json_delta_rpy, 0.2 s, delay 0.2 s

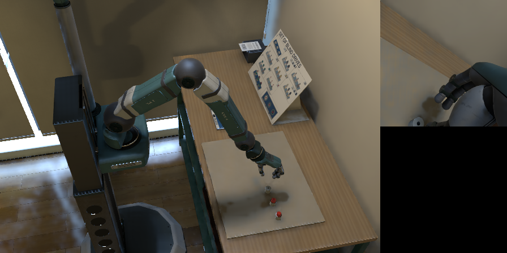R 608 -160 118, 0 0 -100, 95 -31 0, 30, tips 15 24 125, 24 69 125, 6 69 125. Base. Camera 120 -1072 1434, 13 68 -72, 98 -20 -1

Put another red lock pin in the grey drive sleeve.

{"arm": {"position": {"x": 1.5, "y": -19.5, "z": -17.5}, "rotation": {"roll": 0.0, "pitch": -0.1, "yaw": -1.5}, "grip": 0.32}}
